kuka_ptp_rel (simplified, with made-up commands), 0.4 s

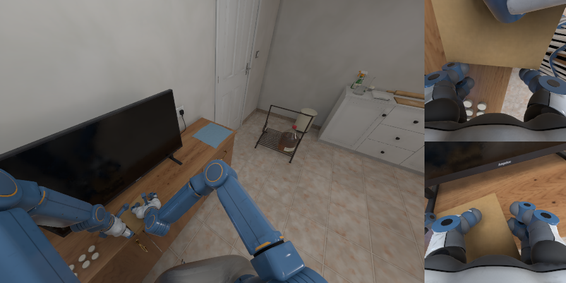R joints -10 91 36 100 13 -63 38, 458 267 81, 73 50 -47, 49 -86 -17, 40, tips 0 -32 116, 15 30 117, -15 30 117. L joints 25 35 -13 125 -27 3 47, 359 353 59, 16 -5 -99, -55 -83 -5, 73, tips 0 48 116, 15 -47 117, -15 -46 117. Torso joints 173. Camera 64 -13 777, 75 -12 -65, -16 -99 0

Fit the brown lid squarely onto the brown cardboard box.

R: PTP_REL {A1 0.41, A2 0.19, A3 0.42, A4 -1.78, A5 3.03, A6 3.63, A7 -0.74}
R: GRIP(36.3)
L: PTP_REL {A1 -0.78, A2 1.63, A3 0.35, A4 -3.18, A5 0.73, A6 5.30, A7 0.36}
L: GRIP(74.2)
L: SET_thumb({thumb_x 0.0, thumb_y 1.4, thumb_z 0.2})
